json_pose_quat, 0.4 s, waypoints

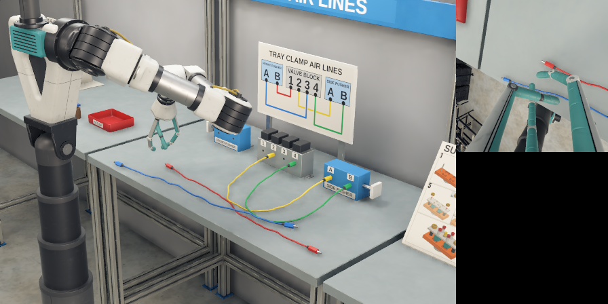R 425 15 93, 14 39 -91, -29 -86 -42, 46, tips 0 53 154, 16 9 199, -15 9 199. Base. Camera -1097 -1633 980, 70 61 -38, 66 -75 0
{"arm": {"position": [0.425, 0.015, 0.093], "rotation": [0.211, -0.964, 0.161, -0.036], "gripper": 0.046, "thumb": [0.000, 0.053, 0.154], "index": [0.016, 0.009, 0.199], "middle": [-0.015, 0.009, 0.199]}, "base": [0.000, 0.000, 0.000]}

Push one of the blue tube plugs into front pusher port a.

{"arm": {"position": [0.373, 0.109, 0.065], "rotation": [0.215, -0.977, 0.017, -0.003], "index": [0.015, 0.009, 0.199], "middle": [-0.016, 0.009, 0.199]}}
